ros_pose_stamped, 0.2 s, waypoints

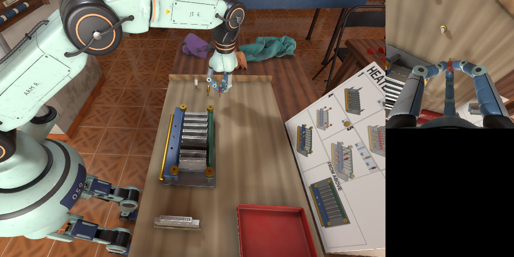R 547 330 106, 0 -1 -100, 100 -1 0, 10, tips 0 -13 147, 12 7 146, -10 6 146. Base. Camera 488 -250 566, -6 63 -77, 100 5 -3
pose: {position: {x: 0.5469, y: 0.3303, z: 0.1060}, orientation: {x: 0.710, y: 0.704, z: -0.004, w: 0.001}}
gripper: {position: 0.0102}
thumb: {thumb_x: 0.0000, thumb_y: -0.0129, thumb_z: 0.1468}
index: {index_x: 0.0125, index_y: 0.0070, index_z: 0.1464}
middle: {middle_x: -0.0104, middle_y: 0.0060, middle_z: 0.1463}
base: {forward: 0.0000, left: 0.0000, turn_left: 0.000}

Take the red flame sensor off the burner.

pose: {position: {x: 0.5513, y: 0.3356, z: 0.0800}, orientation: {x: 0.710, y: 0.704, z: 0.001, w: 0.001}}
gripper: {position: 0.0000}
thumb: {thumb_x: 0.0000, thumb_y: -0.0083, thumb_z: 0.1445}
index: {index_x: 0.0085, index_y: 0.0038, index_z: 0.1442}
middle: {middle_x: -0.0076, middle_y: 0.0038, middle_z: 0.1447}
base: {forward: 0.0000, left: 0.0001, turn_left: 0.000}
